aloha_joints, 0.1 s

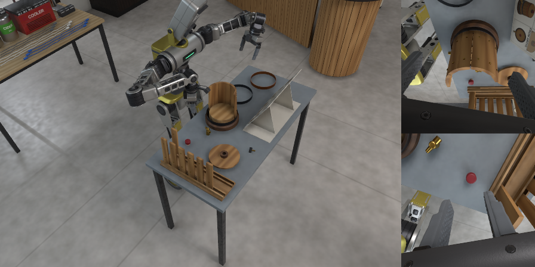R joints 116 63 -102 134 -76 91 31, 311 -222 287, 2 -3 -100, 62 -78 4, 40. L joints 93 71 -64 112 -58 106 124, 336 263 382, -11 -33 -94, 95 -31 0, 110. Torso joints 475. Base. Camera 1235 -1187 1499, -46 51 -73, 77 63 -6
[1.630, 1.236, -1.111, 1.961, -1.014, 1.857, 2.163, 1.00, 2.016, 1.099, -1.780, 2.340, -1.326, 1.594, 0.548, 0.36, 0.475, 0.000, 0.000, 0.000]

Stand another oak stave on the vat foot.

[1.631, 1.236, -1.111, 1.962, -1.014, 1.857, 2.163, 1.00, 2.025, 1.337, -1.799, 2.379, -1.379, 1.681, 0.625, 0.36, 0.475, 0.000, 0.000, 0.000]
